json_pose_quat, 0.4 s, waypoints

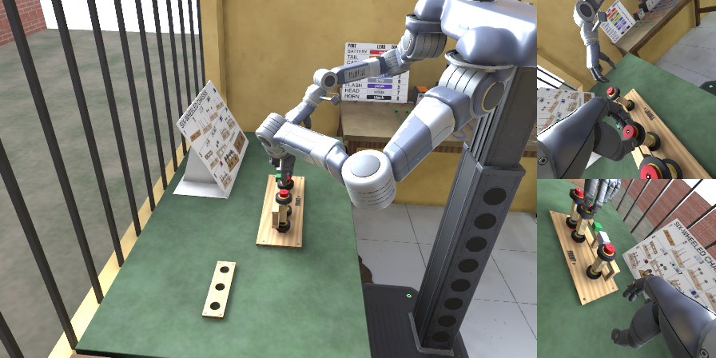R 442 -251 123, 0 0 -100, 82 58 0, 60, tips 15 9 124, 24 84 125, 6 84 126, -10 41 66, -21 39 59. L 465 49 150, -1 -2 -100, 12 99 -2, 19, tips 15 -30 124, 24 -64 125, 6 -64 124, -10 -41 57, -22 -41 51. Base. Camera 423 1048 776, 8 -84 -53, -99 -10 1
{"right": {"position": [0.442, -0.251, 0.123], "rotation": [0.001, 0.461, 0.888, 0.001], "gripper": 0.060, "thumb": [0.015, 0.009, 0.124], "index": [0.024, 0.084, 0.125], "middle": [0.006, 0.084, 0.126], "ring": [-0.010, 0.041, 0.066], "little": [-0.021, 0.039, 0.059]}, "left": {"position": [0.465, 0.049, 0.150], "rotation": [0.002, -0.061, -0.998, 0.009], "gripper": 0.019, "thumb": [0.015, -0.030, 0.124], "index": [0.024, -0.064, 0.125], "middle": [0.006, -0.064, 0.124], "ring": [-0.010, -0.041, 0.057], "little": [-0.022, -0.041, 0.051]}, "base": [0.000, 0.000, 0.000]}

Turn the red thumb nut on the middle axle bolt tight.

{"right": {"rotation": [0.002, 0.468, 0.884, 0.001], "gripper": 0.061, "thumb": [0.016, 0.009, 0.124], "middle": [0.006, 0.085, 0.125]}, "left": {"position": [0.465, 0.048, 0.150], "rotation": [0.007, -0.473, -0.881, 0.009], "gripper": 0.004, "thumb": [0.015, -0.042, 0.121], "index": [0.022, -0.059, 0.123], "middle": [0.006, -0.059, 0.123], "ring": [-0.011, -0.042, 0.056], "little": [-0.021, -0.041, 0.051]}, "base": [0.001, 0.000, 0.000]}
